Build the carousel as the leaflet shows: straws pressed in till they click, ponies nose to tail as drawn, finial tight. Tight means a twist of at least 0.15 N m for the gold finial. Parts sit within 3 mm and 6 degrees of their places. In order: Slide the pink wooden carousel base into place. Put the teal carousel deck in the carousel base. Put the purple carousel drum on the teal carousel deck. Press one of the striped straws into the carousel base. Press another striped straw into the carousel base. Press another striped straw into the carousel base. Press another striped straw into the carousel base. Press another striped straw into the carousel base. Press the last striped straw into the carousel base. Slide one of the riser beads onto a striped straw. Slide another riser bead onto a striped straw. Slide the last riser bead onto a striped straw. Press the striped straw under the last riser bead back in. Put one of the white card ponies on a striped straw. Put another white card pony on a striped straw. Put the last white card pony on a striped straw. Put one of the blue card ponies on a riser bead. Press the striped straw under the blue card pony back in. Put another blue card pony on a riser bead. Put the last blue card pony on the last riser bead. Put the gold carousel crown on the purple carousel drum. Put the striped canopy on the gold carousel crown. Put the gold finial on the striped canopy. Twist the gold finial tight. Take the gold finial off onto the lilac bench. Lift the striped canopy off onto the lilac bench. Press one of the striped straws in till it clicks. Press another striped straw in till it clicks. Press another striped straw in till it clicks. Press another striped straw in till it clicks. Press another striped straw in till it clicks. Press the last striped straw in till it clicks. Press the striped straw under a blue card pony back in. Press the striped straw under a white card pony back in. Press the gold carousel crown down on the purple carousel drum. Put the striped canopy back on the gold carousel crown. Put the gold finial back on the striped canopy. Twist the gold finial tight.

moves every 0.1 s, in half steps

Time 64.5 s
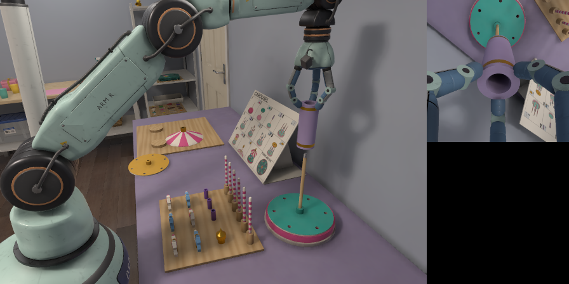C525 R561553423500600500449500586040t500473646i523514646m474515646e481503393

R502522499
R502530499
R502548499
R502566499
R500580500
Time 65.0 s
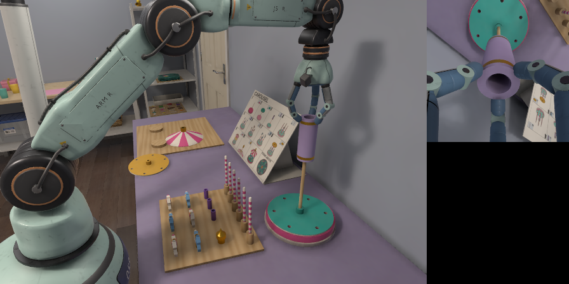C525 R561565423500600500449500586040t500473646i523514646m474515646e480503392

R500592500
R500602500
R500606500
R500602500
R500592500
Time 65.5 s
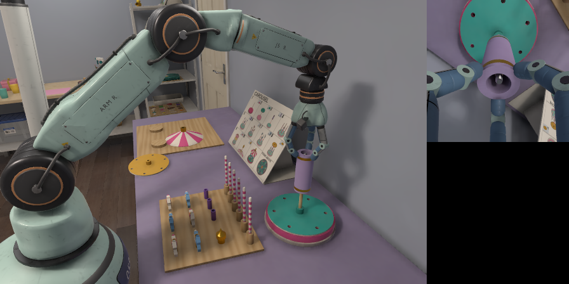C525 R561592423500600500449500586040t500473646i523514646m474515646e483507393

R500574500
R500556500
R500530500
hold
hold
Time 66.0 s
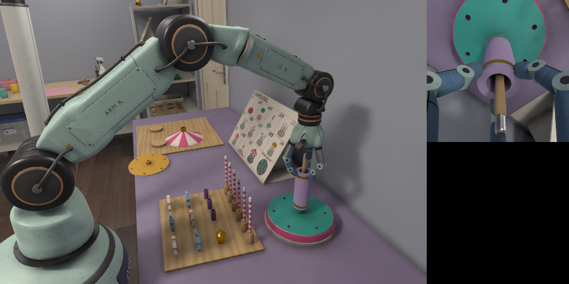C525 R561605423500600500449500586040t500473646i523514646m474515646e486511394

hold
R499500498
R497502499
R497504499498500501500
R500504500
R500512500
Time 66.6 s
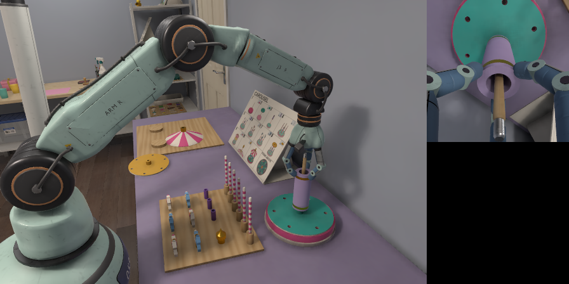C525 R561606423500600499449501586040t500473646i523514646m474515646e486511395

R500522500
R500526500
R500524500
R500514500
R500504500
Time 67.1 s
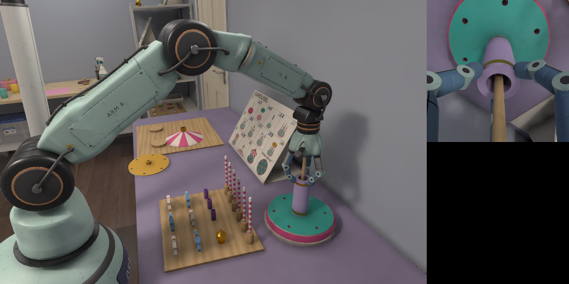C525 R561611423500600499449501586040t500473646i523514646m474515646e487513395

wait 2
Rt500505498i493498498m509495497
R500502500t500502499i498499499m503498499
Rt500499500i501501500m499500500
Rt500497500i503502500m497501500
Rt500497500m498501500
hold
R500498500t500498500i502501500
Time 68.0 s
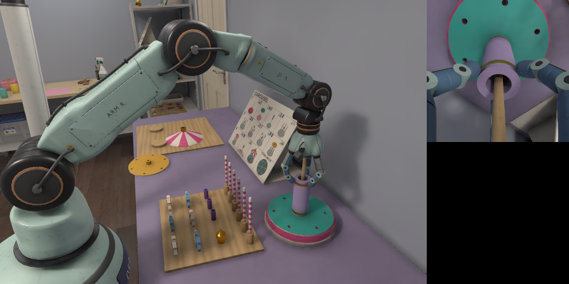C525 R561611423500600499449501586047t500470646i526516646m471516646e487513395

R500486500t500498500m501500500
R500470500
R500446500
R500426500
R500416500
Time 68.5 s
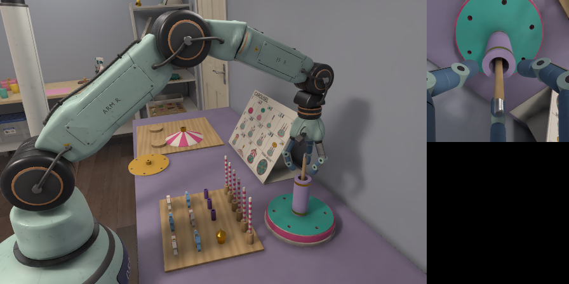C525 R561598423500600499449501586048t500468646i528516646m472516646e485509394

R498416501
R496428500
R488442498
R459462491499502503500
R429482479
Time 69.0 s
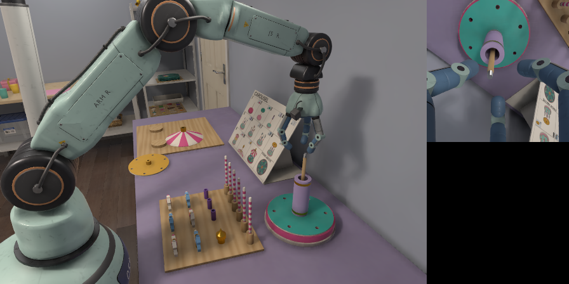C525 R555583422499600499450501586048t500468646i528516646m472516646e478501392

R405506463499504503500
R395530448
R398550440501504502500
R407560441501504502500
R418562447500504500500
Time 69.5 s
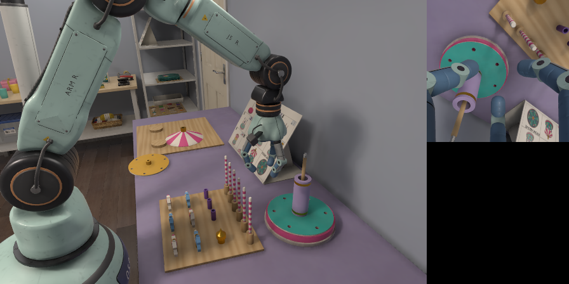C525 R529594407499600499453500588048t500468646i528516646m472516646e461485384

R432556456502504499500
R453542469
R474528483500500500500
R489514494
hold
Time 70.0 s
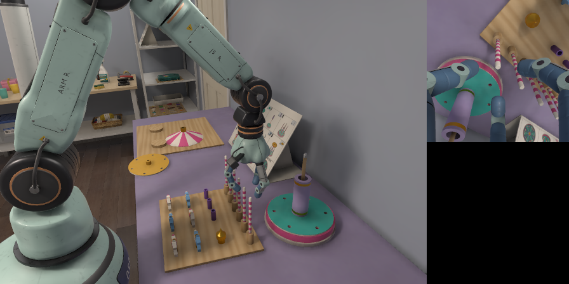C525 R520602402500600500454500589048t500468646i528516646m472516646e457482381

R498500501
hold
R500502500t500505500i495497500m504497500
R500508500t500511500i490494500m510494500
R500516500t500511500
R499530498t500510500i491494500m510494500
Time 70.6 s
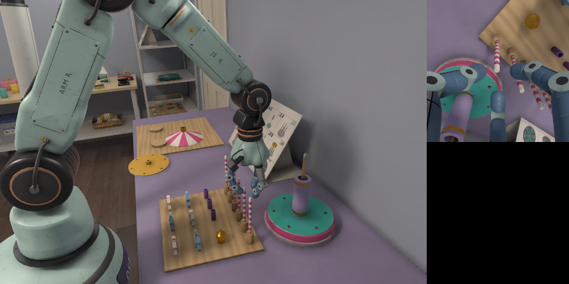C525 R519605402500600500454500589029t500478646i520511647m480512646e458483382

R499542498t500502500i496498499m504498499
R500548500t500503500i497498500m503498500
R500546500t500502499i497498499m503498499
R500536500t500506498i493496497m506496497
R500522500t500501500i499499500m501499500
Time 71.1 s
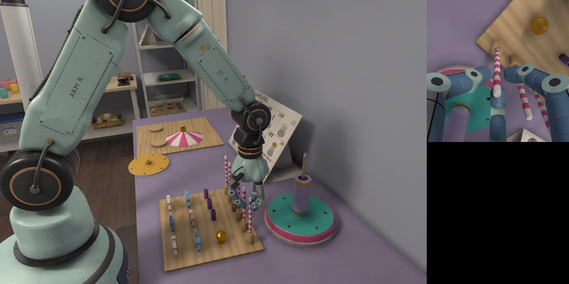C525 R519616402500600500454500589015t500484645i513507645m487507645e465487384

Rt500503499i496498498m504498498
R500502500t500498501i501501501m499501501
Rt500503499i496498499m504498499
Rt500499501i501501501m499501501
Rt500502501i499500502m501500502
Rt500502501i499499502m501500502
Rt500503501m502499501
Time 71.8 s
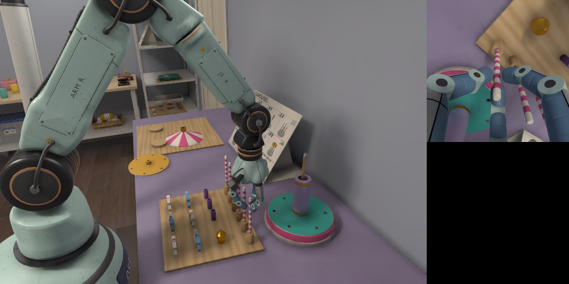C525 R519616402500600500454500589011t500486646i511507647m488507647e466488384

Rt500504500i496497500m504497500
Rt500504500i495497500m504497500
Rt500505500m504497500
Rt500501500i498499499m502499499
Rt500508496i489494493m511494493
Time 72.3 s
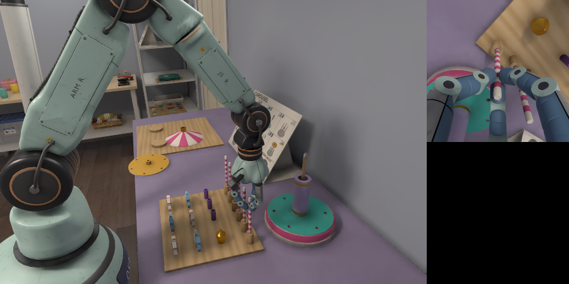C525 R519616402500600500454500589005t500489647i509505647m491505647e465488384

Rt500514491i481489486m519489486
Rt500519488i477487481m523487482
R500498500i477487482
R500488500t500517490i478487483
R500472500m522487484
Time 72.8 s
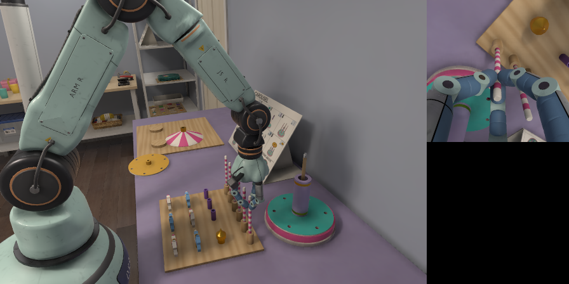C525 R519615402500600500454500589002t500491646i507504646m492505646e465487384

R498454501
R500442500
R511452500
R529470501499496498500
R557482503500492496500
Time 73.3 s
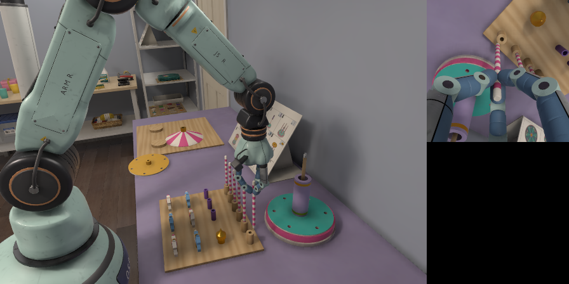C525 R523603402501600500452501588002t500491646i507504646m492504646e459484382

R584486505502486495500
R606484506502482495500
R620482507500478496500
R625482514498476496500
R624484523499474498500
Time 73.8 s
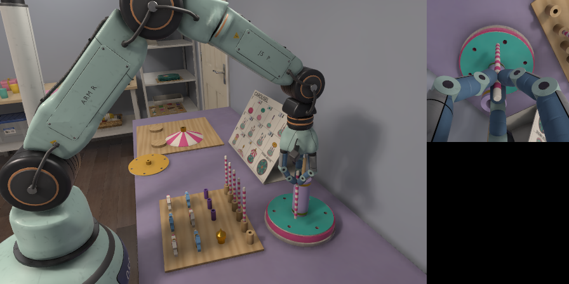C525 R554598405504600501436502577002t500491646i507504646m492504646e474495384

R615490539500474500500
R611500554498474501500
R588518561497478503500
R564528562499482503500
R542524545501488502500
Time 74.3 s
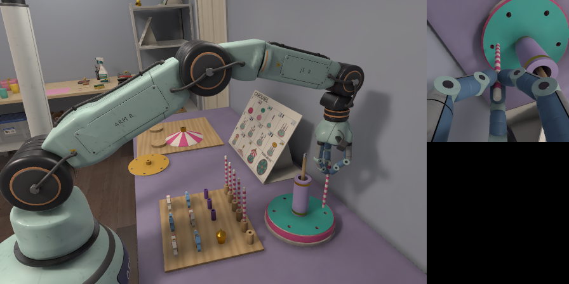C525 R577601419500600500422500562002t500491646i507504646m492504646e494522392

R527514528500494500500
R513506512
hold
R502498499
hold
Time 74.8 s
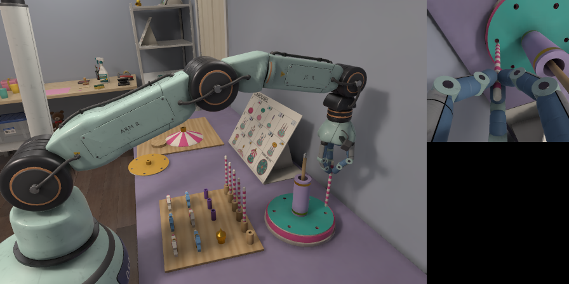C525 R580602421500600500421500561002t500491646i507504646m492504646e497531394

hold
R503506501
R503514501
R503522501
R503524501
R500522500
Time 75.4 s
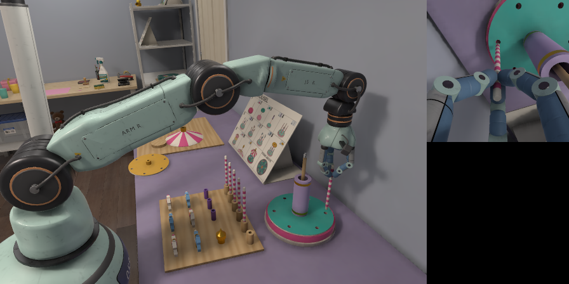C525 R580606421500600500421500561002t500491646i507504646m492504646e498534395

R500518500
R500512500
R500512500
R500510500
R500510500
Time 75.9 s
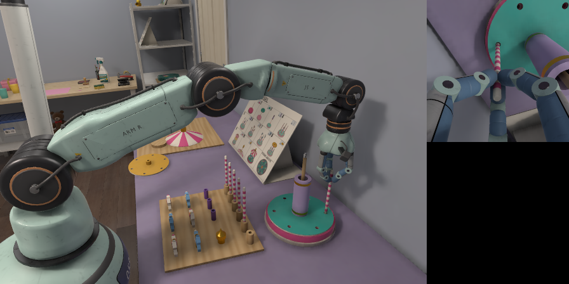C525 R580610421500600500421500561002t500491646i507504646m492504646e499534395

R500506500
hold
hold
R500502500
R500506500
R501512502498498501500
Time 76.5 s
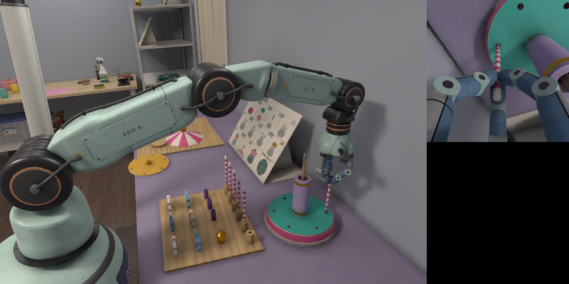C525 R580612421500600500421500561002t500491646i507504646m492504646e499535395

R501514502
R501514502
R500512500
R500514500
R500514500
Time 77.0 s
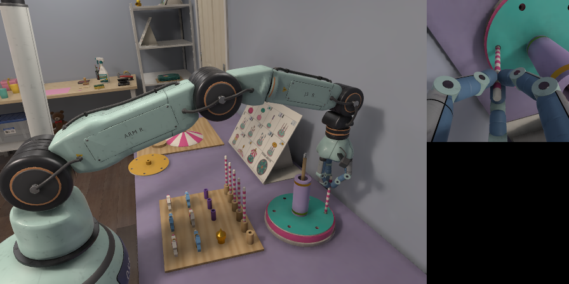C525 R580615421500600499420501561002t500491646i507504646m492504646e499537395

R500514500
R500516500
R500518500t500517489i479488484
R500520500
hold
